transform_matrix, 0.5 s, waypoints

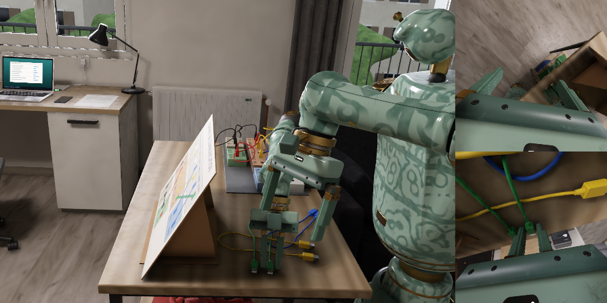R 490 176 17, 7 50 -86, -99 17 1, 23. L 503 344 237, 20 15 -97, 57 -82 -1, 110. Base. Camera 662 932 582, -7 -93 -36, -100 5 6
right matrix: -0.150 -0.986 0.073 0.490 -0.850 0.166 0.500 0.176 -0.506 0.013 -0.863 0.017; gripper: 0.023
left matrix: 0.794 0.574 0.201 0.503 0.553 -0.819 0.154 0.344 0.253 -0.011 -0.967 0.237; gripper: 0.110
base: 0.000 0.000 0.000

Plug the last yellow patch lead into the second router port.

right matrix: -0.112 -0.992 0.050 0.489 -0.855 0.123 0.503 0.176 -0.506 0.013 -0.863 0.024; gripper: 0.000
